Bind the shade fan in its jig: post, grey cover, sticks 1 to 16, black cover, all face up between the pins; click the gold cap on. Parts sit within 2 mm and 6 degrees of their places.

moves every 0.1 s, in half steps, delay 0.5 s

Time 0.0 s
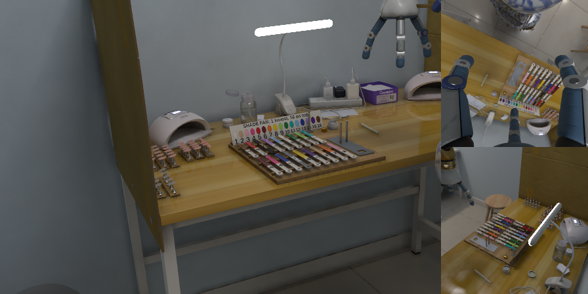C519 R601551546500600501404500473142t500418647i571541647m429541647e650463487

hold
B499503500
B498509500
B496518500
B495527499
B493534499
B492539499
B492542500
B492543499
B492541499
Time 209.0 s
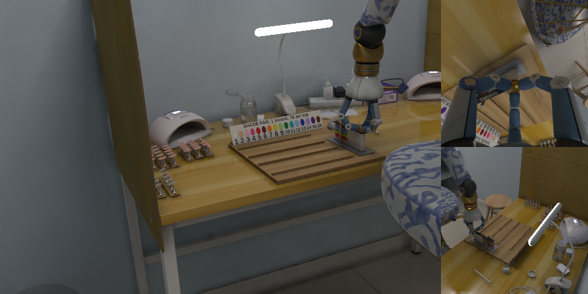C519 R582600553495600501437498422013t500486631i513507630m488507630e607474507

R500496500
R500496500
hold
hold
hold
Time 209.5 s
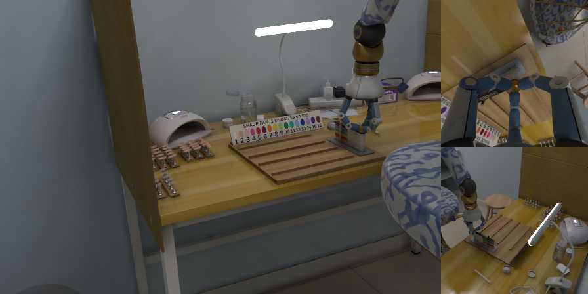C519 R582599553495600501437498422012t500486632i513507632m488507631e607473506

R500502500
R500504500t500511492i484492488m515491488
Rt500504498i494497497m505497497
Rt500499500i500500501m500500501
Rt500498500i501501500m499501500
Rt500498500i502501500m498501500
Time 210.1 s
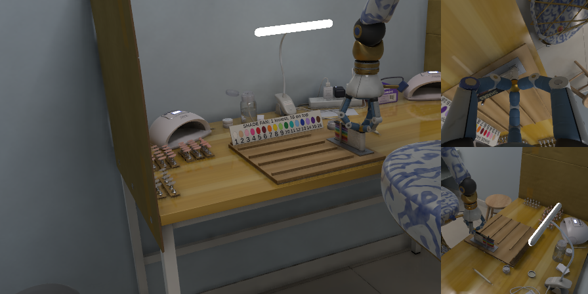C519 R582599553495600501437498422012t500486632i513507632m488507631e607473506

Rt500498499i502501499m498501499
Rt500494500i505503500m495503500
Rt500494500i505504500m494503500
Rm495503501
hold
R500498500i501500500
R500488500
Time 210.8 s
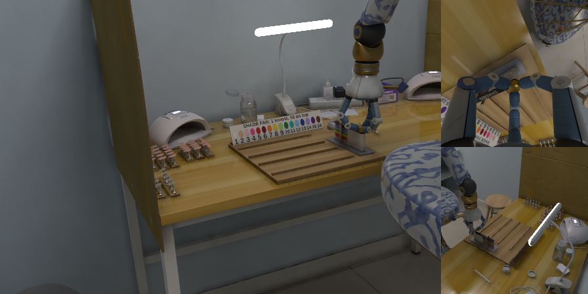C519 R582599553495600501437498422019t500482632i516508632m485509632e607473506

R500476500
R500460500
R500446500
R497428497
R494418493
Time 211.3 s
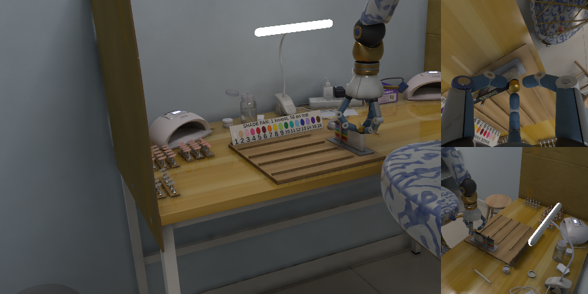C519 R582599553495600501437498422029t500477632i520511632m481511632e607473506

R491418490
R490424489
R490440487
R491458490
R496480494
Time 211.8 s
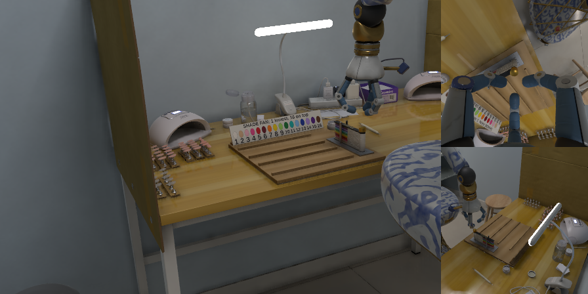C519 R581583552495600501437498422029t500477632i520511632m481511632e610468495

hold
R500500500
hold
hold
hold
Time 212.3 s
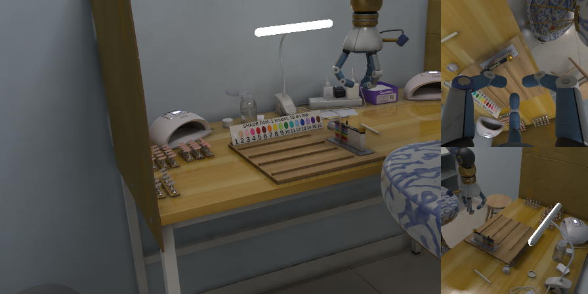C519 R579569549495600501437498422029t500477632i520511632m481511632e612465485

hold
R499502502
hold
hold
hold
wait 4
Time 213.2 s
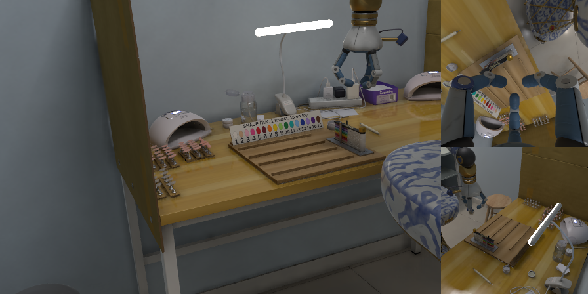C519 R579569549495600501437498422029t500477632i520511632m481511632e612465486

hold
hold
hold
hold
hold
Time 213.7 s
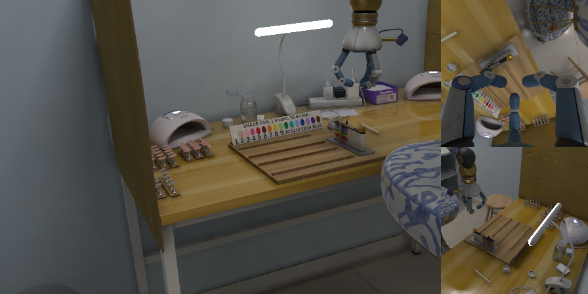C519 R579569549495600501437498422029t500477632i520511632m481511632e612465486

hold
hold
hold
hold
hold
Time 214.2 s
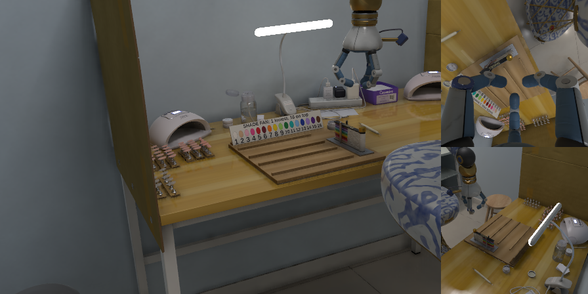C519 R579569549495600501437498422029t500477632i520511632m481511632e612465486

done
